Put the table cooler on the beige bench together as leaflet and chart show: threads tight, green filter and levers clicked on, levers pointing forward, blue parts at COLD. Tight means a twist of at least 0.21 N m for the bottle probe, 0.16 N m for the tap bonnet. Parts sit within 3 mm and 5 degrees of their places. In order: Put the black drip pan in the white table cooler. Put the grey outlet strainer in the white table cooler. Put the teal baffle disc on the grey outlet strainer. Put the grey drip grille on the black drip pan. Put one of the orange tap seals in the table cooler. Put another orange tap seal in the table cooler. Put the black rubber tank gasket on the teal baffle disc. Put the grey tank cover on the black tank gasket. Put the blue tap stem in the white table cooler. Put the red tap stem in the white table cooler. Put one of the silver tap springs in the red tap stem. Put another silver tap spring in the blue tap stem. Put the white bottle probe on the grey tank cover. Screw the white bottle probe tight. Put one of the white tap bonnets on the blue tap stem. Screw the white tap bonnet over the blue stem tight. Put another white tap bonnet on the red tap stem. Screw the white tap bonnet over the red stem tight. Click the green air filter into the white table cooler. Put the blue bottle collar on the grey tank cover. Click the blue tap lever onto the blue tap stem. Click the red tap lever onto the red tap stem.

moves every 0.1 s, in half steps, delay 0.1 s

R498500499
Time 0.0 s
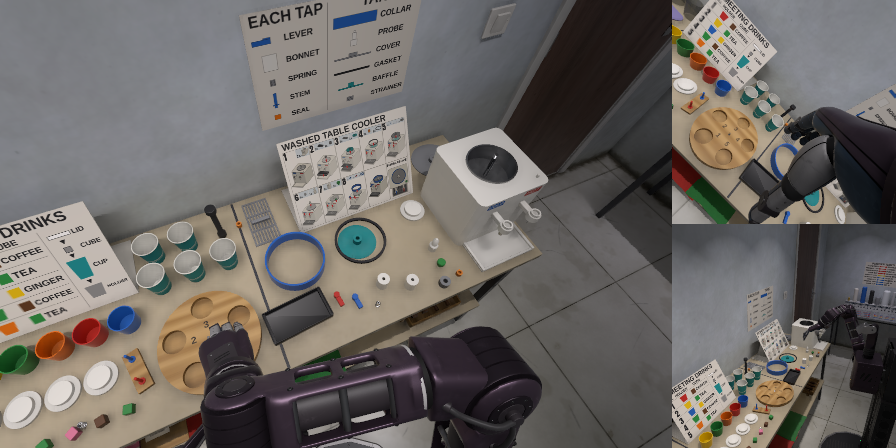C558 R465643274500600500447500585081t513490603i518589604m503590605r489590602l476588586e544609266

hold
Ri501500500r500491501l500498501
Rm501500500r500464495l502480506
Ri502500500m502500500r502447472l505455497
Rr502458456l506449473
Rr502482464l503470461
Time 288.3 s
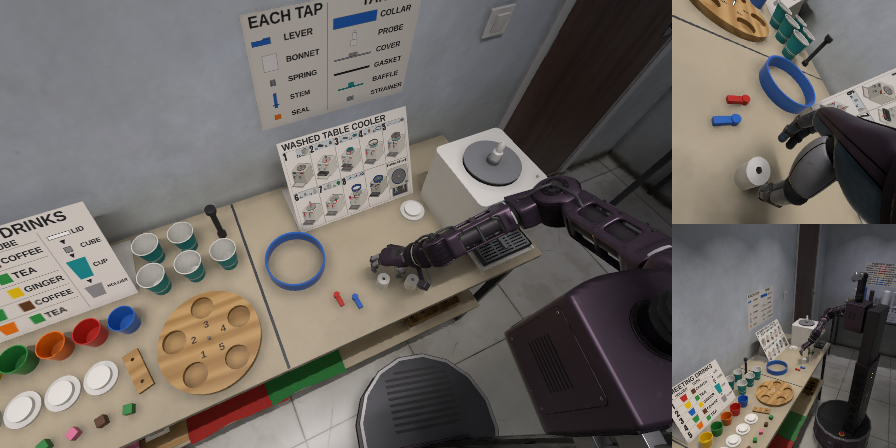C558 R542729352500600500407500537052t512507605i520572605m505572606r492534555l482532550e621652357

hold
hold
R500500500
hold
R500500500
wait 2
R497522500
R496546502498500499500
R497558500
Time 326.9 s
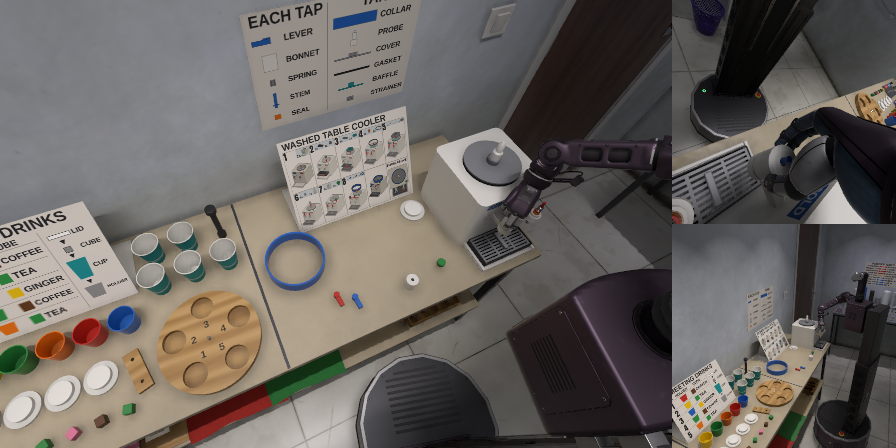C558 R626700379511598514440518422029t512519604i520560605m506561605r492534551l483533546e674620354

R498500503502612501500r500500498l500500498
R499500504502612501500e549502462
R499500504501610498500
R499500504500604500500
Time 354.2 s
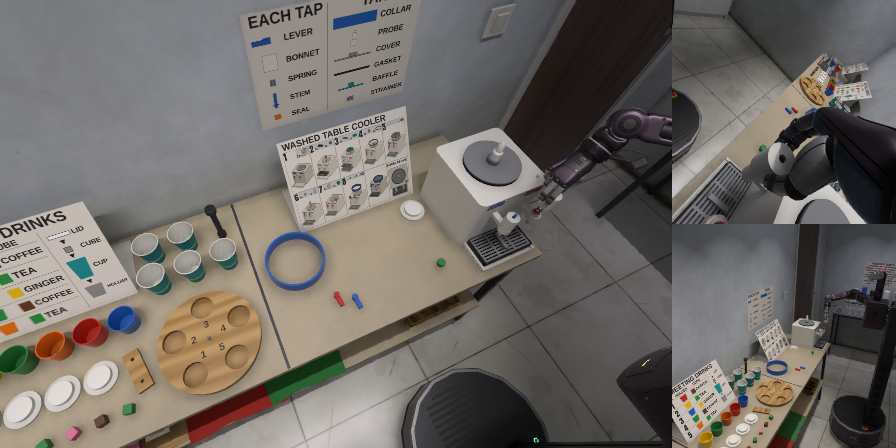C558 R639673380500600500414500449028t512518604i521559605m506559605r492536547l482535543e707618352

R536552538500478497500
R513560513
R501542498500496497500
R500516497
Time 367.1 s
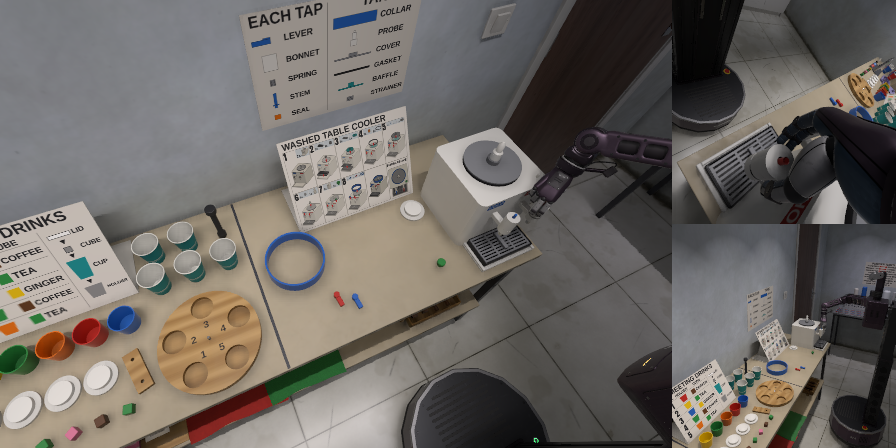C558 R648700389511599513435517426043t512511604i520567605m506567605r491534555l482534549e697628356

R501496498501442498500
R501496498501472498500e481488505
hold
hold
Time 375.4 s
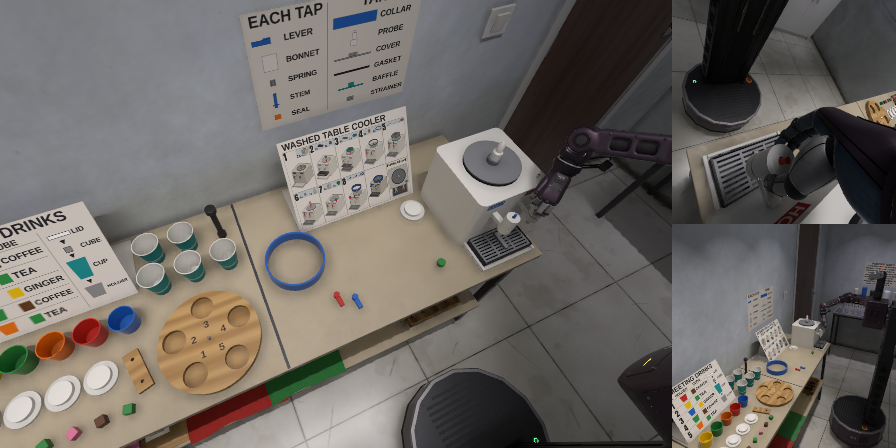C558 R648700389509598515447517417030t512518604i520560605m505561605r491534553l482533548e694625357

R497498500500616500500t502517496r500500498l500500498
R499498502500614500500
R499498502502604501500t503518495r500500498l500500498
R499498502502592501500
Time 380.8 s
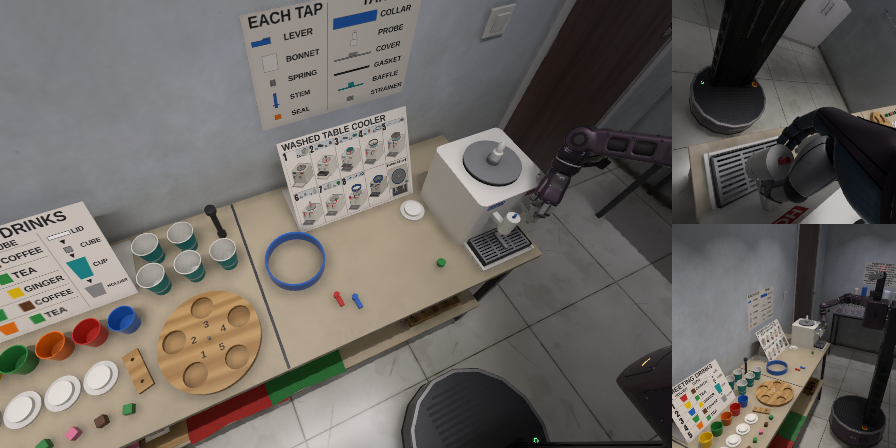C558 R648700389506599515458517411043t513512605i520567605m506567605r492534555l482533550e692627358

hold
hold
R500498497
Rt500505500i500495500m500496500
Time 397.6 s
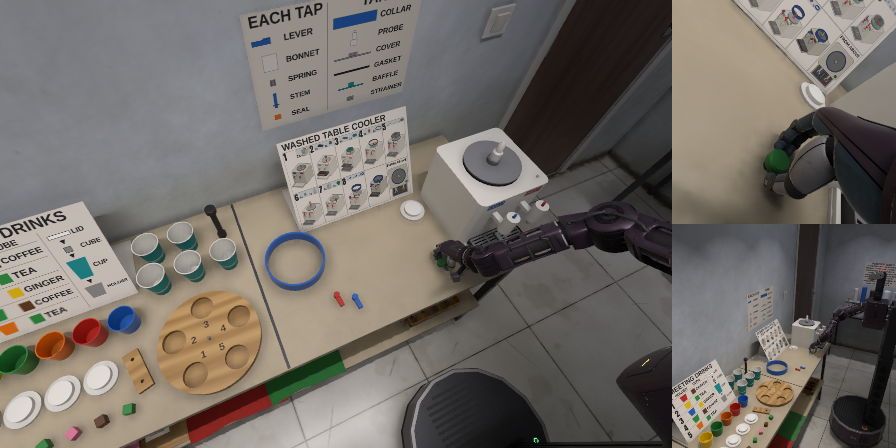C558 R588746368500600500459500591026t513520604i520557605m505559605r491534555l482533550e651659346

Rm500496500
Rt500499500i500500499m500496500
Rm500496500
Rt501506499i499496499m500499499
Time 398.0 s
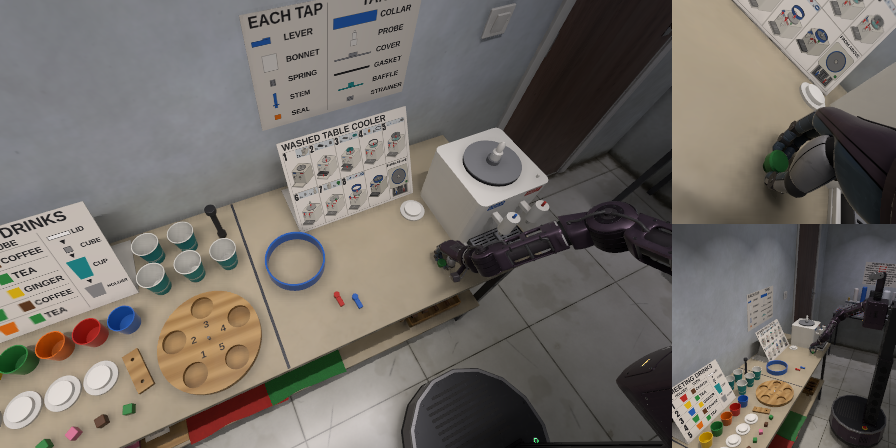C558 R588746368500600500459500591022t512521605i520555606m505555605r491534555l482533550e651659346

Rt501515497i499492499m500497499r500501498l500500499
Rr500500497l501500498
Rt501515496i499492498m500495498
R498500499t502515496i498491497m500494497r500500498l501500498
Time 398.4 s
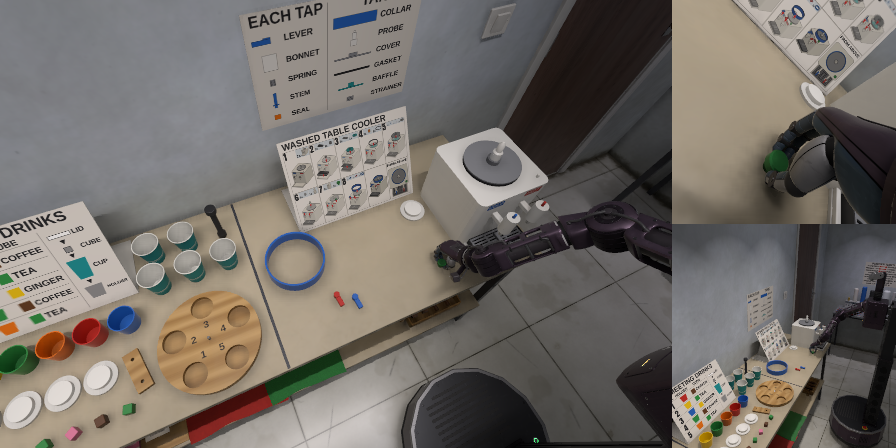C558 R588746368500600500459500591020t512522604i520554606m505554605r491534553l482533549e651659346

Ri498490497r500500498l500500498
Rt502516495r500500498l500500498
Rr500500498l500500498
R500498497t502517495m500494498r500500498
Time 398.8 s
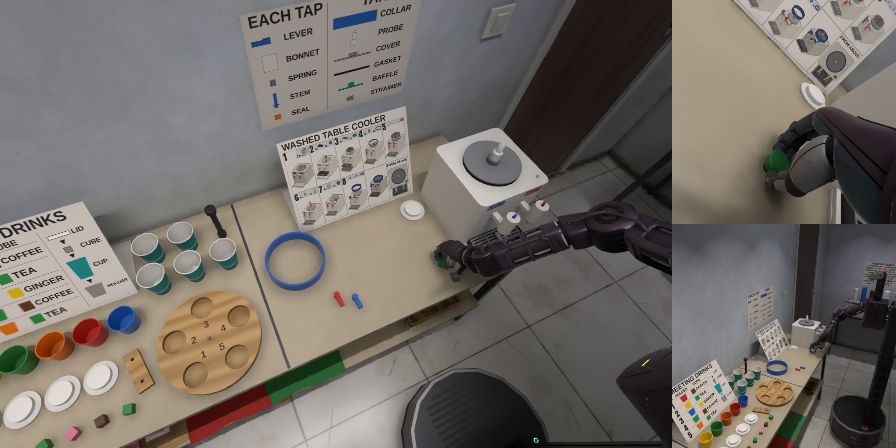C558 R588746368500600500459500591019t512522604i520554606m505554605r492534551l482533546e650659346

R500488497i499490497r500501498l500501498
R498472499i499489497r500501498e513492510
R498444499t502517495m500493497e524476521
R500420500500502500500t502518494i498489496r500501499l500501499e524458531
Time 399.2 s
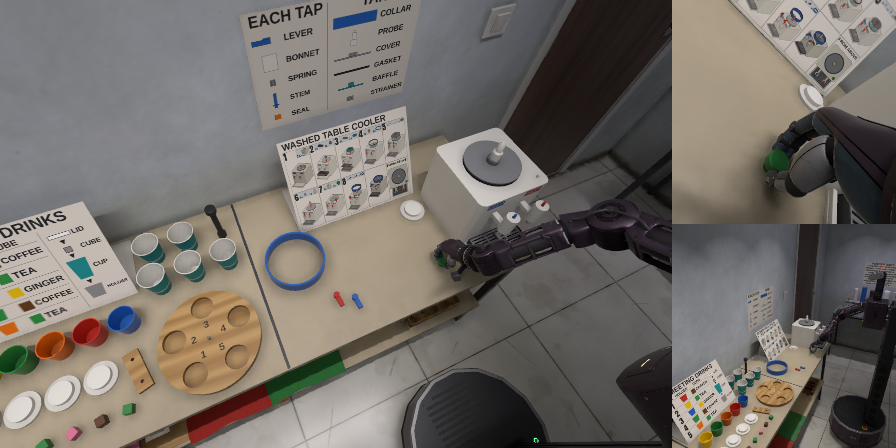C558 R588743368500600500459500591019t512522604i521554606m505554605r492534549l482534544e652658347

R500396500500504500500t503519494i497488496m500492497e522440537
R498380499498506499500t503520494r500501499e518426536
R498370496498506499500r500501499e513414535
R500368497500508497500e513412530
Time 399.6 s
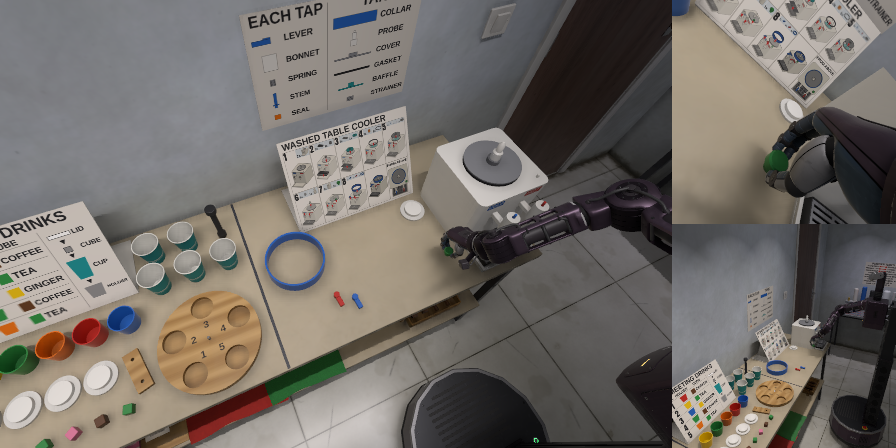C558 R588724368500600500461500592019t512522604i520554606m505553605r492535547l482535543e657647354

R500368497501508498500e507410523
R501370498500508500500e497384518
R512372507498508499500
R528376519498510499500
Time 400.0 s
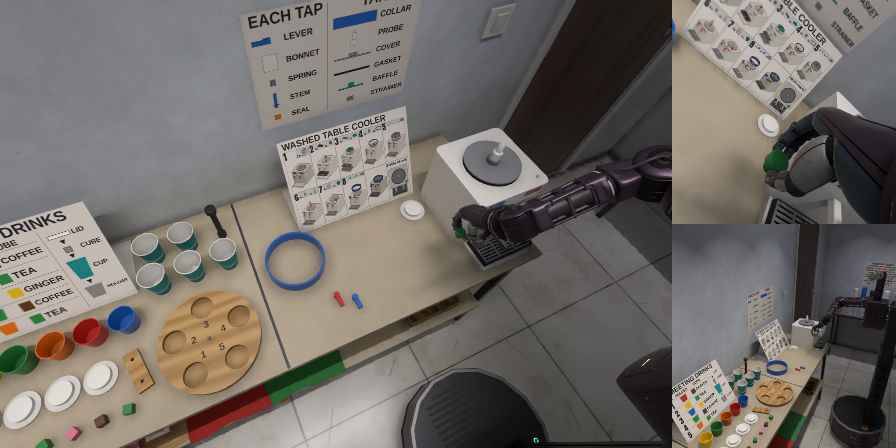C558 R588697368499600500466499594019t512522604i520554606m505553605r492536547l482535543e658627359

R550392533498512499500e555414504
R572412547500512500500e568424499
R588440560500512500500
R599464568498512499500
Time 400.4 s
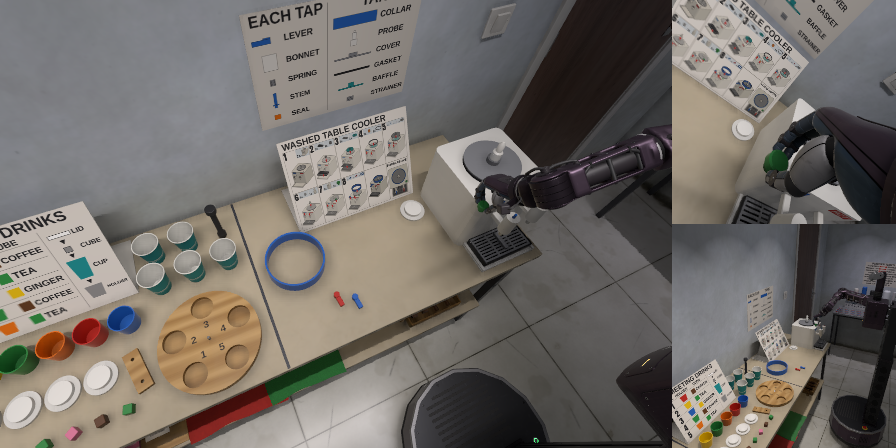C558 R598675375500600500473500596019t512522604i520554606m505553605r492536547l482535543e669610360

R604484572498512499500
R604494572501510498500e589500485
R604498572501510498500e583498480
R604500572501510498500e577504478
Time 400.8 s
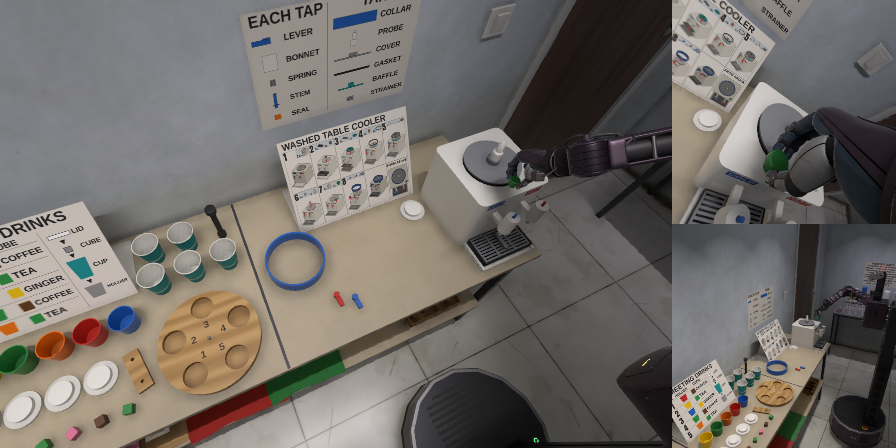C558 R618671390500600500481500598019t512522604i520554606m505553605r492536547l482535543e688608358

R604502572500512500500e570510478
R602508571500512500500e563512477
R591526562500510500500e546518482
R575546550501510498500
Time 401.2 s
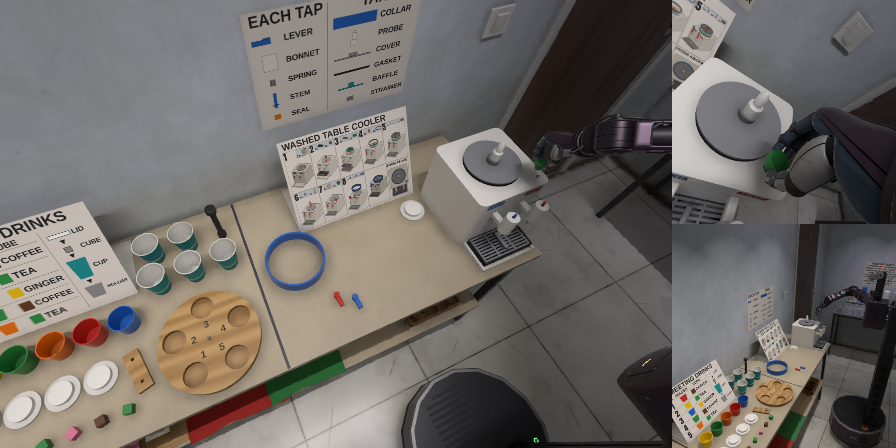C558 R640672405500600499488501599019t512522604i520554606m505553605r492536547l482535543e702609354

R544560528
R516562509503504500500
R498538499
R497514498
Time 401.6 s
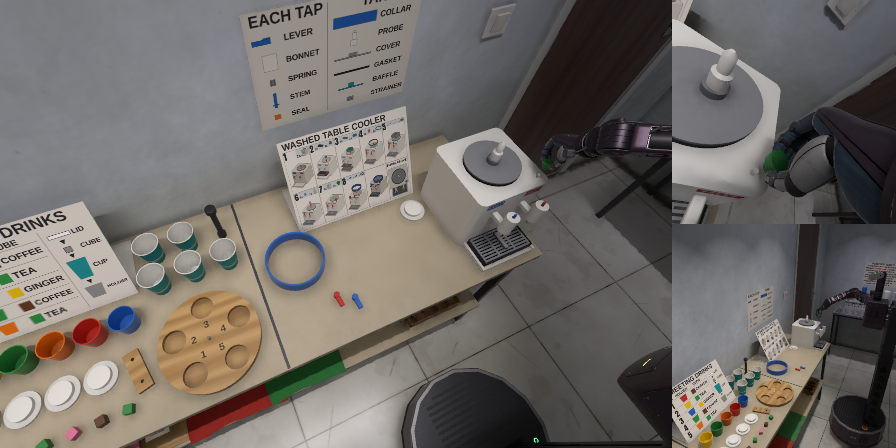C558 R650683412500600500493500600019t512522604i520554606m505553605r492536547l482535543e705615353

R498500496500500500500
hold
hold
R498504496502500504500i499487495m499493497
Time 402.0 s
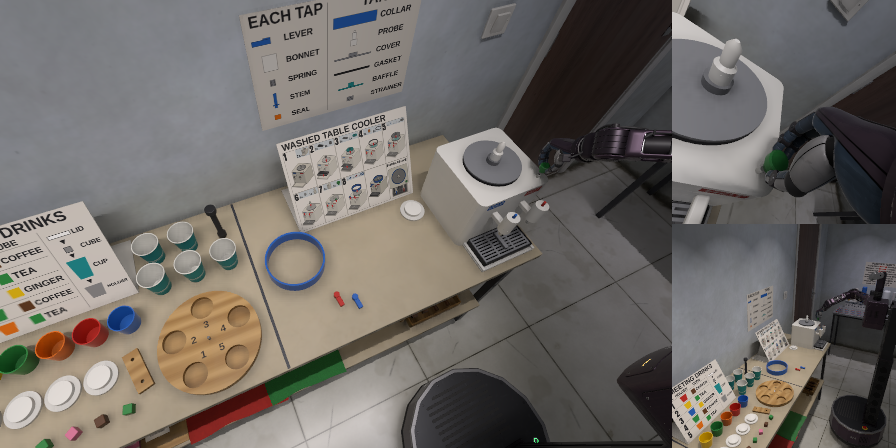C558 R650685412500600500493500600019t512522604i520554606m505553605r492536547l482535543e705616354

R498510496502500507500
R499512494502500507500
R500510497
R500510497
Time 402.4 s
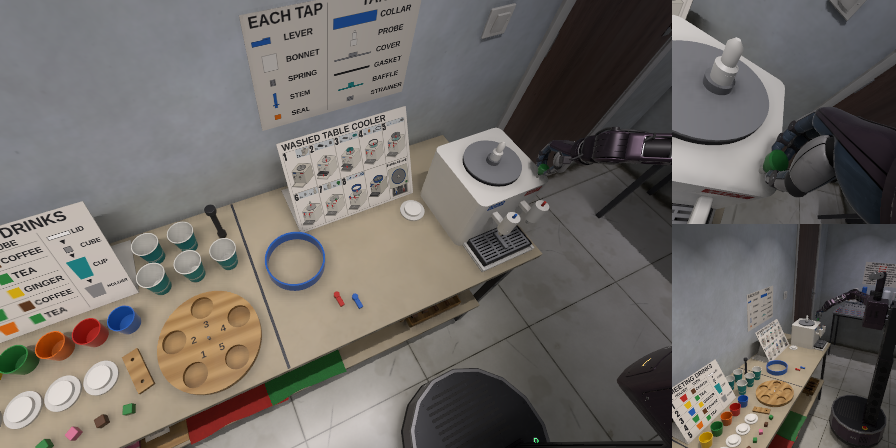C558 R650686412496600501493499600018t512522604i521553605m505553605r492536547l482535543e706617353

R498508499
R497508498
R498508496
R500508497
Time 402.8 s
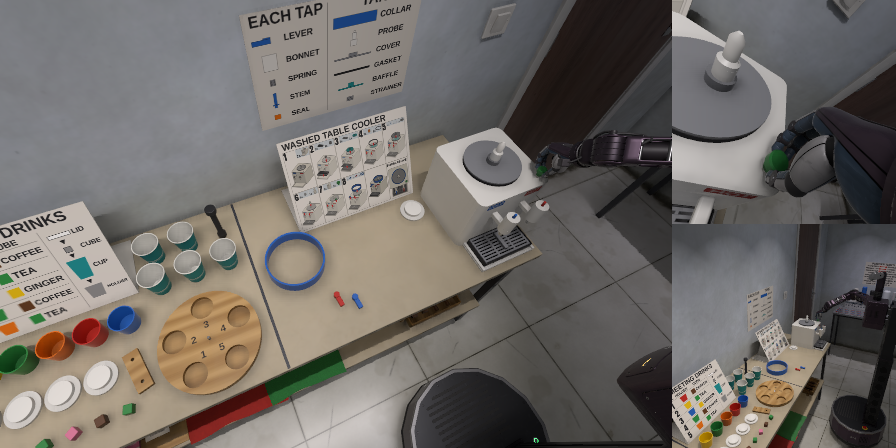C558 R650689412496600501493499600018t512522604i521553605m505553605r492536547l482535543e706618353

R500506497
R500506497
R498506496t504520494
R498506499
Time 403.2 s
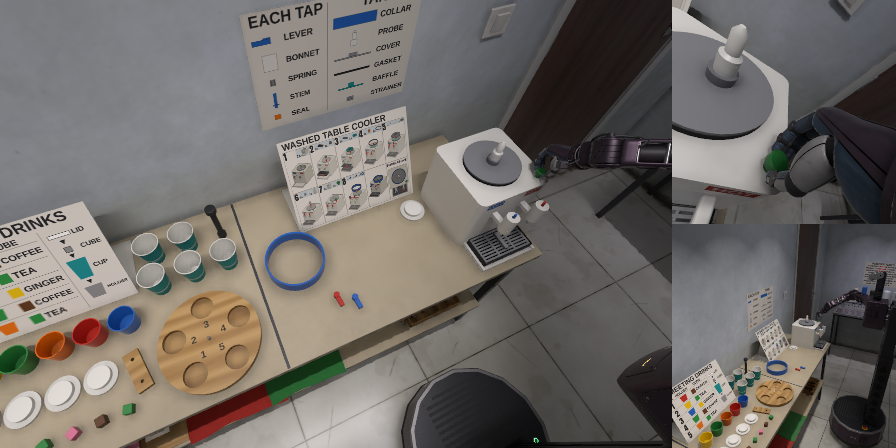C558 R650690412496600501493499600018t512522604i521553605m505553605r492536547l482535543e706619353

R500506497
hold
hold
hold
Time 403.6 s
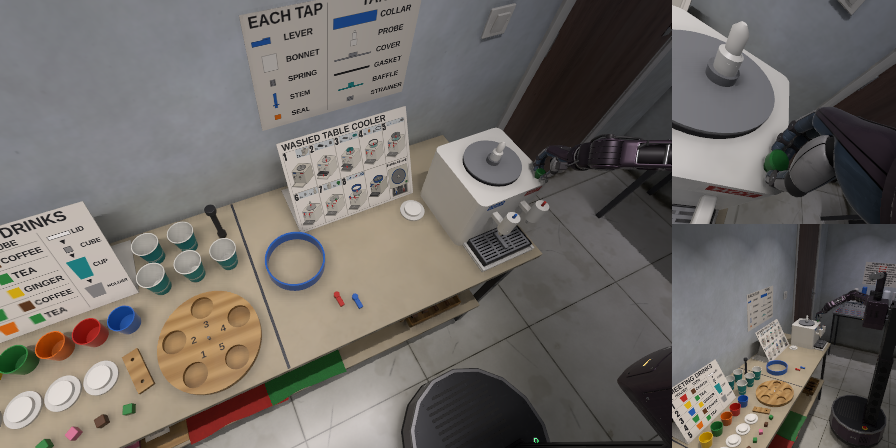C558 R650691412496600501493498600018t512522604i521553605m505553604r492536547l482535543e705620353

hold
R498500496
R498498496
R500496497t505520493i497487495m500494498
R500494497
hold
R497494498
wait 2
Rt502510498i498493498m500496499
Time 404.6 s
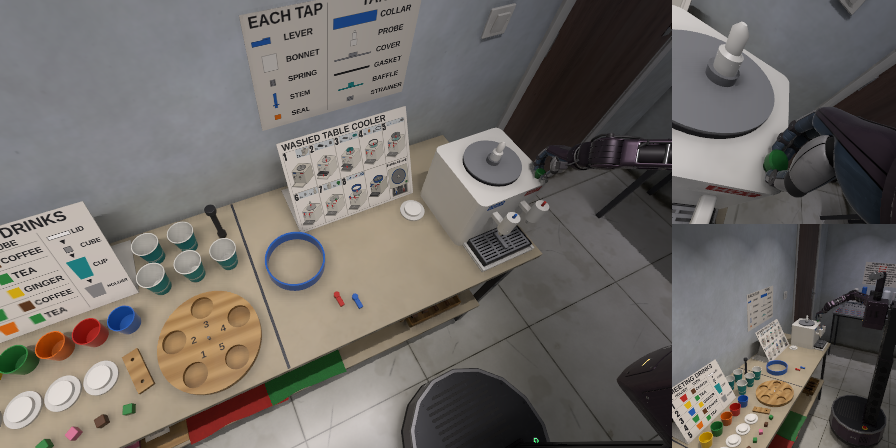C558 R650691412496600501493499600018t513523604i521554605m505554605r492536547l482535543e706620353

Rt500501500i500500501m500499500
Rt500498500i500502500m500502500
Rt501497500i500504500m500504500
Rt501493499i500509499m500509499r500500501l500500501
Rm500508500r500497503l501498502
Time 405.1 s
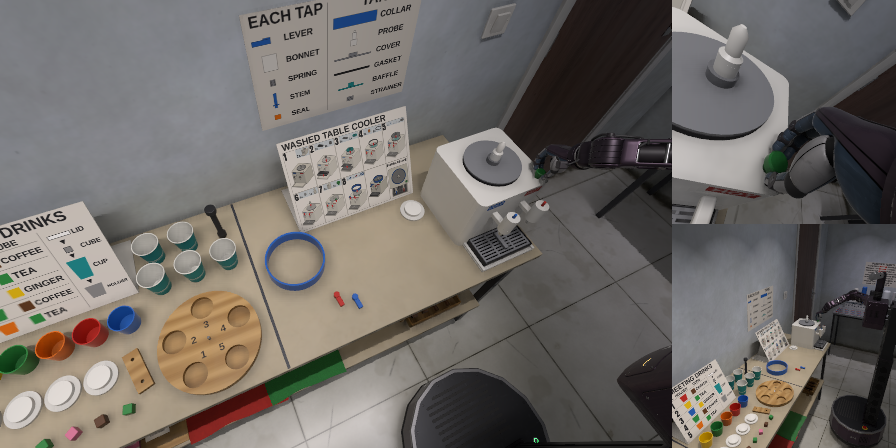C558 R650690412496600501493499600024t512520605i521556606m505556605r492536547l482535543e706619353

Rt500497500i499505500r500498505l500499504
Rr500499503l500499503
Rr500500502
Rr500500502l500500501
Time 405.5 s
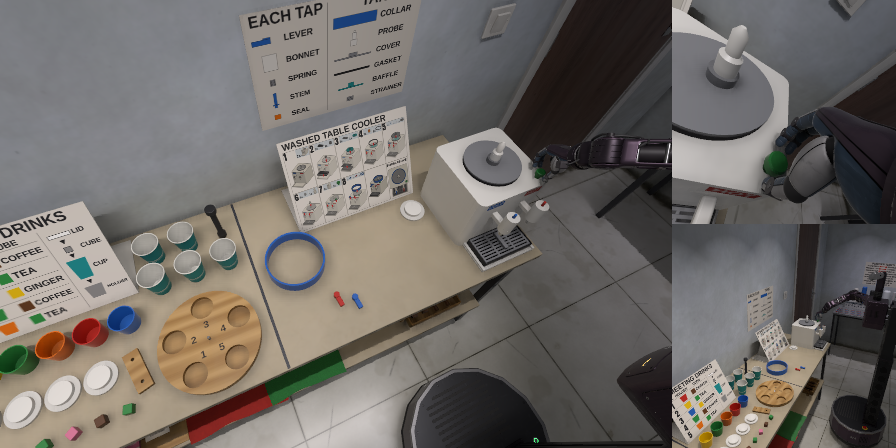C558 R650690412496600501493499600037t513515604i520564605m505564605r492534551l482533546e706619353

R500498497l501500501
Rm501500500r500500502l501500501
Rr500500502l500500501
Rl500500501
Rr500500502l500500501
R498498496l500500501
Rl500500501
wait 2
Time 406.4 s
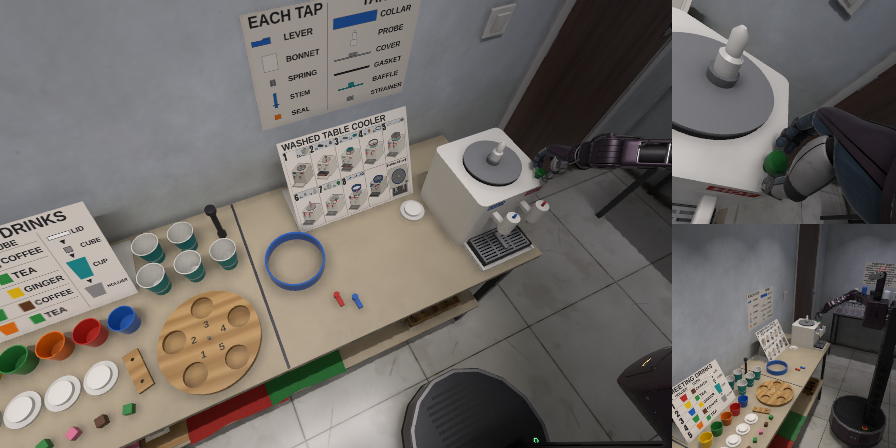C558 R650690411496600501493499600036t513515604i520564605m506564605r492534556l482533549e706619353

R497480498t500505500i500495500m500495500
R489462494502498501500e501478498
R457456477507494500500t500505500i500495500m500495500e492480504
R423462459514488501500m500498500r500500499e477486510
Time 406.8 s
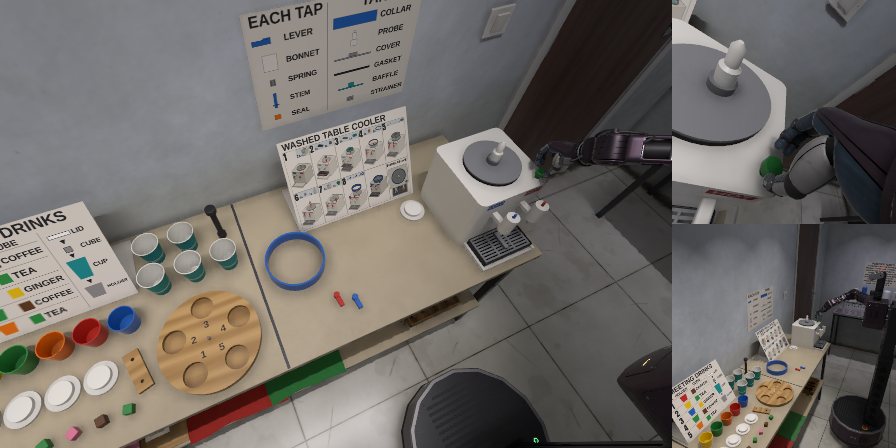C558 R648685411495600502493498600028t513519604i520560605m506559605r492534556l482533550e706617353

R400468449518484503500t500510498i499495499m499496499r500500498l501500499e466492515
R394470447518484503500t500503499i500497499m500498499r500500499l501500500e457496517
R394470444518484503500t500499500i500501500m500501500r500500501l500500501e444498520
R402472448516484502500m500502501e440496519
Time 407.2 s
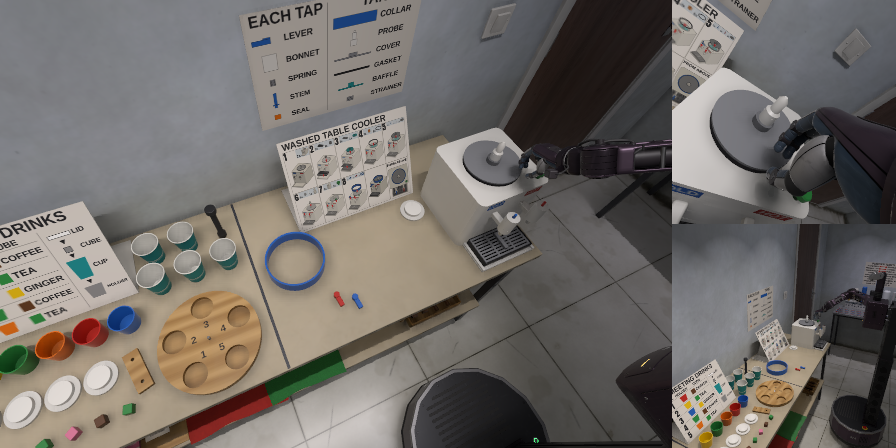C558 R629679402493599513483486597018t513525603i520555605m505556604r492534555l482533549e699615356

R434482465512490501500t500497501
hold
R498498496
hold
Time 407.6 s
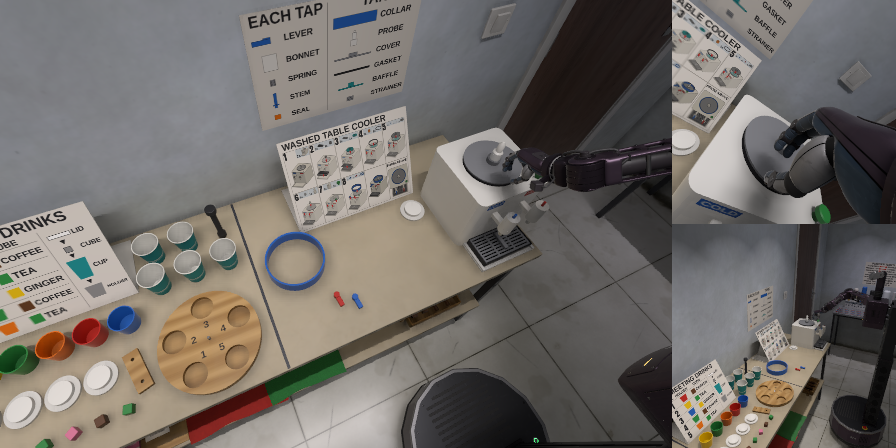C558 R618676396491598519477479595024t513521604i520558605m505558605r492534556l482533550e691615359

R500498497
B501503502
B504511506
B509522513
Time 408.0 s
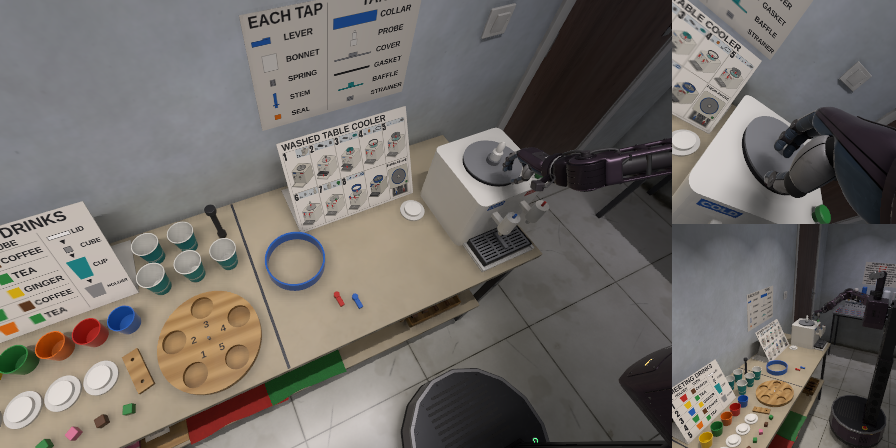C558 R617676396491598519477479595024t513521605i520558605m505558605r492534556l482533550e690615359

B513534520
B516544526
B518551530
B520555532
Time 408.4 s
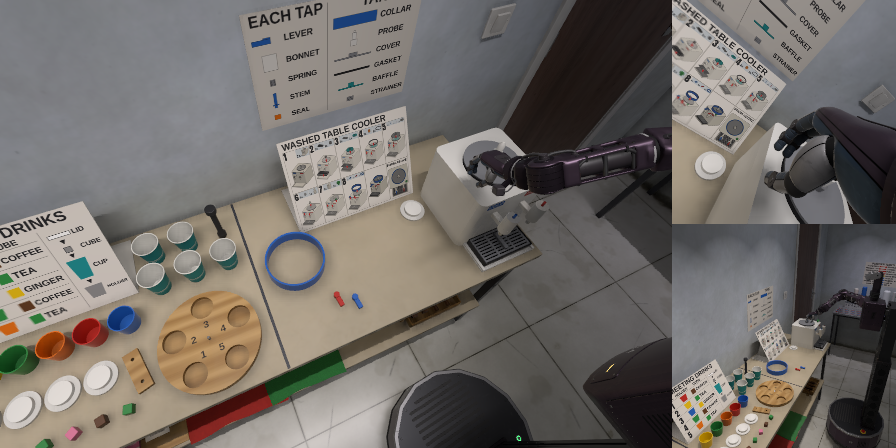C558 R589676393490598519470479593024t513521605i520558605m505558605r492534556l482533550e669615360

B521559534
B520558534
B519556533
B518551530
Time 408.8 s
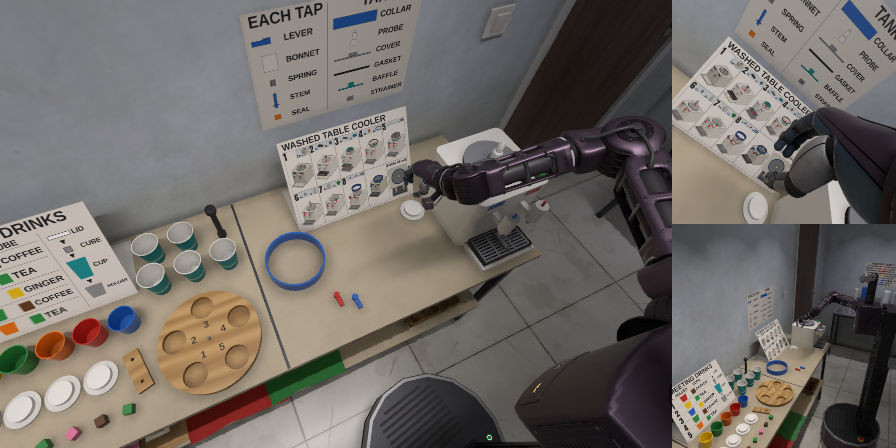C558 R548676384488598517461479590024t513521605i520558605m505558605r492534556l482533550e632615359

B516543525
B512533520
B508522514
B504511507
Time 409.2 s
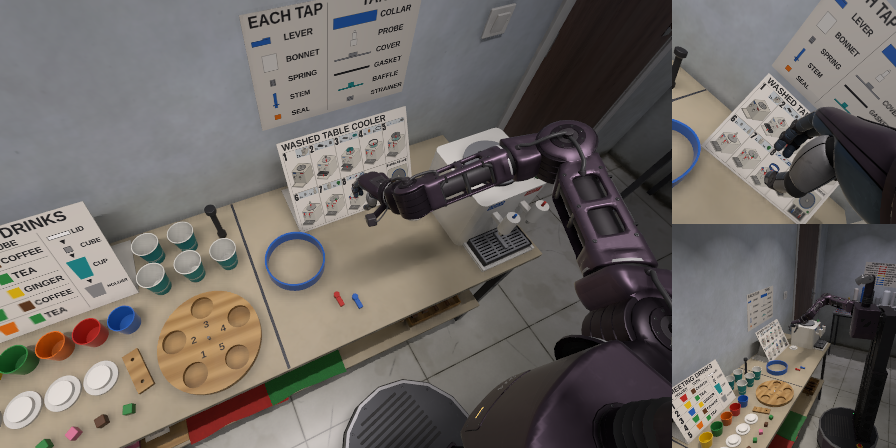C558 R519676374487598517454479587024t513521605i520558605m505558605r492534556l482533550e603615356

hold
hold
hold
hold
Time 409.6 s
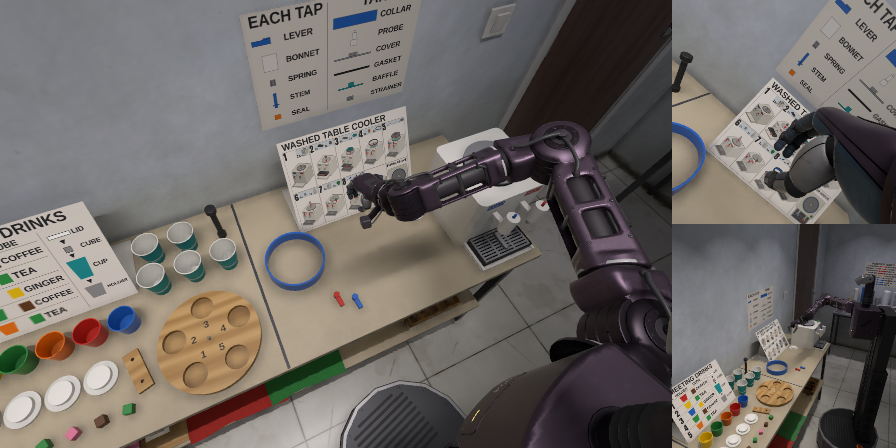C558 R518676374487598516454479586024t513521605i520558605m505558605r492534556l482533550e598615356

hold
hold
hold
hold
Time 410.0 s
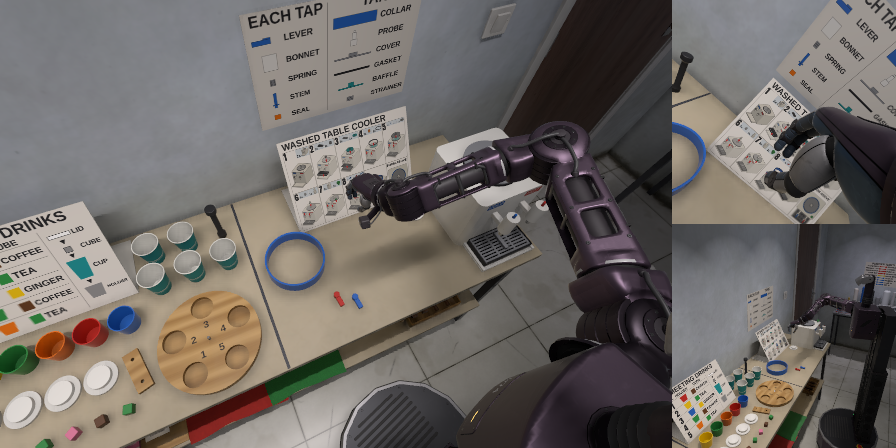C558 R518676374487598516454479586024t513521605i520558605m505558605r492534556l482533550e598615356

R480536480504496501500
R460574464508492503500
R447596454509490504500e438568493
R447594454511490506500e437568487
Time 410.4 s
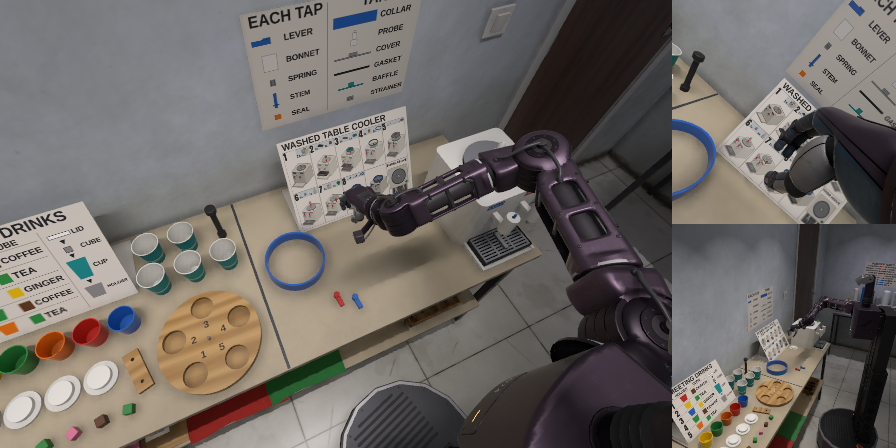C558 R513685370485597519451476584024t513521605i520558605m505558605r492534556l482533550e594620355

R450594454511490506500e439570481
R451594455511490506500e439574474
R451594455509490504500e440576467
R450594457509490504500e445578460
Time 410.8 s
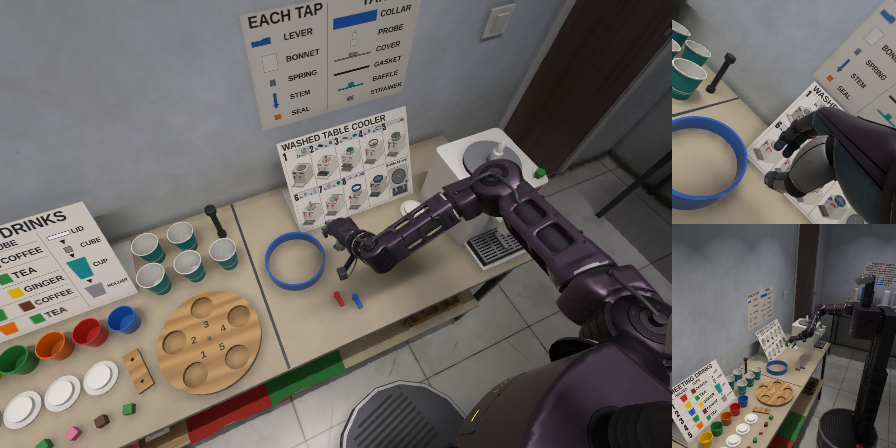C558 R502705361480595524446469578024t513521605i520558605m505558605r492534556l482533550e581634352

R450592457511492506500e444578452
R454592458511492506500e446574446
R467582467508492503500
R482568481504496501500
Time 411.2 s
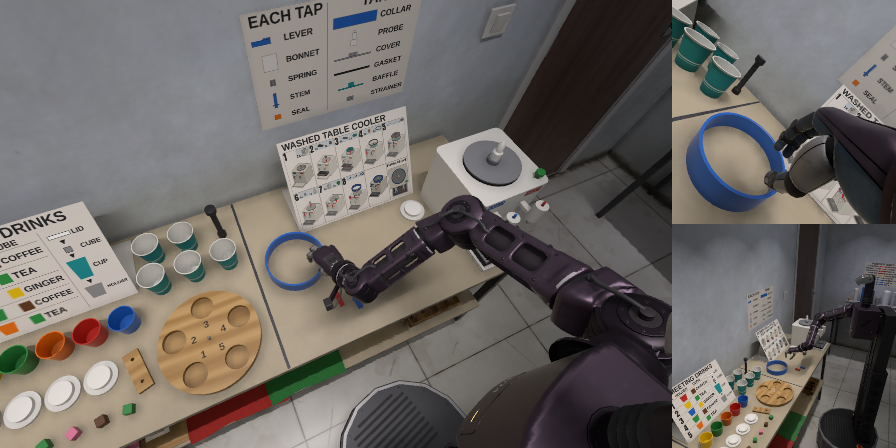C558 R492724353476593529443462573024t513521605i520558605m505558605r492534556l482533550e569649342

R493540492
R498516496502500501500
hold
hold
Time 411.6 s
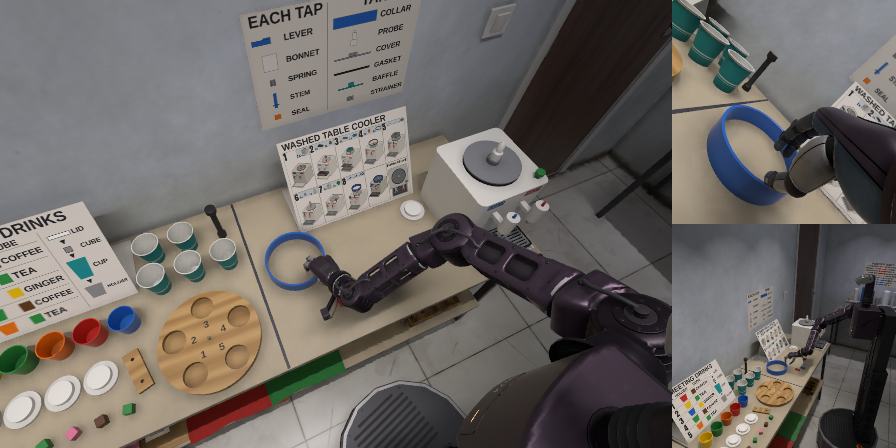C558 R491731352475592530442461572024t513521605i520558605m505558605r492534556l482533550e566657337

R497522498
R496546499e499540469
R497556498
R501552498
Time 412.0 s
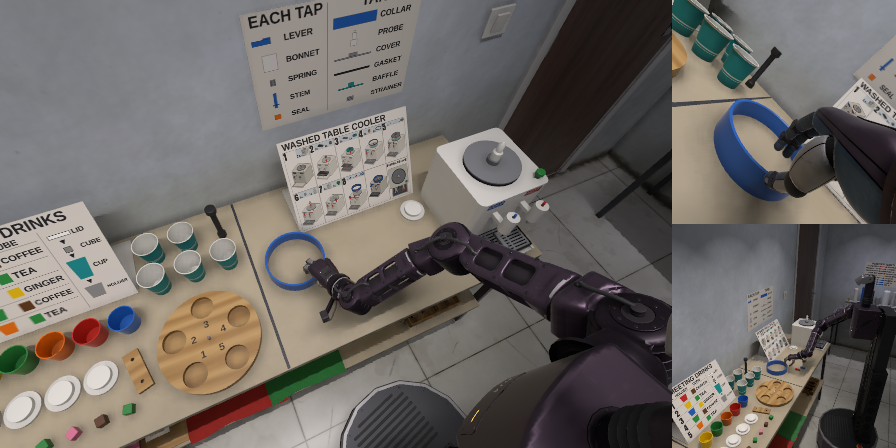C558 R490737352475592530442461572024t513521605i520558605m505558605r492534556l482533550e565660334

R500540497500498500500
R500526497
R500512497
hold
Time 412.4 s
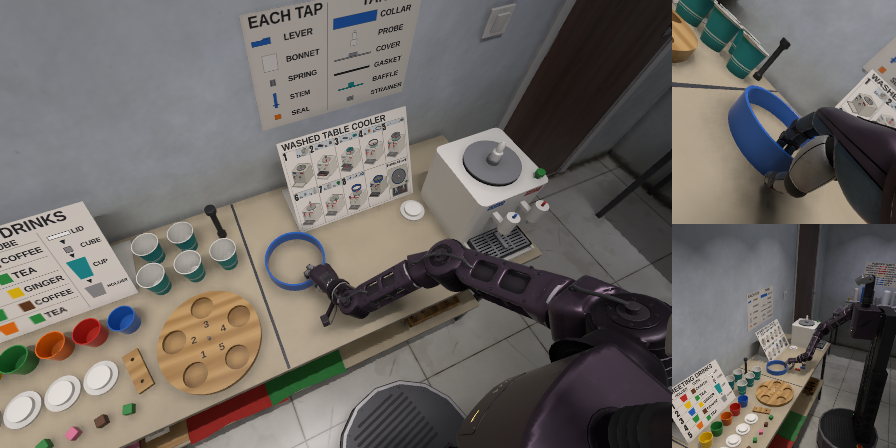C558 R490745352475592530441461571024t513521605i520558605m505558605r492534556l482533550e564667327

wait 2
Rt500506500i500495500m500495500
hold
Rt500505500i500495500m500494500
Rt500505500i500495500m500494500
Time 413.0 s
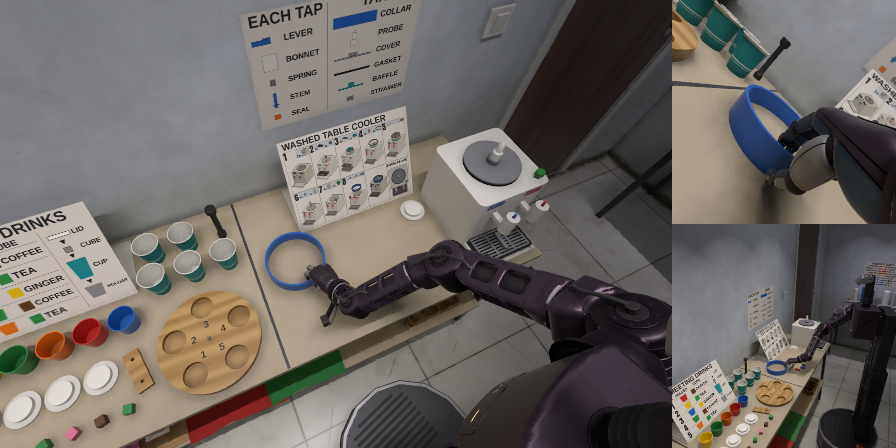C558 R490745352475592530441461571017t513525605i520554605m505554606r492534556l482533550e564667327

Rt500504500i500495500m500494500
Rt500505500i500495500m500494500
Rt500505500i500495500m500498500
Rt500503500i500495500m500500499
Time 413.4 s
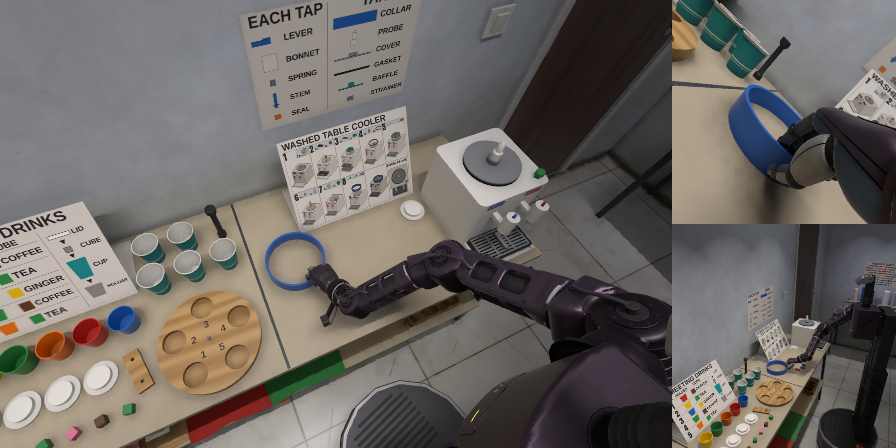C558 R490745352475592530441461571006t513530605i520549605m505548606r492534556l482533550e564667327

Rt500504498i500498499m500496498
Rt501510496i499495497m500493497r500500498l500500498
Rt501515494i498493496m499491496
Rm499493497r500500497l501500498
